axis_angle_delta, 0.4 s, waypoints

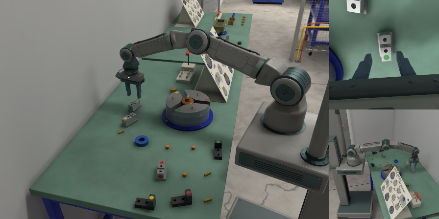R 766 6 925, 0 -1 -100, 100 3 0, 50. Base. Camera -47 1029 1679, 44 -71 -55, -86 -51 -4

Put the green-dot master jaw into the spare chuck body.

position: 0.4 0.0 -4.5; rotation: 0.48 -0.49 -0.73 0.7
base: 0.0 0.0 0.0
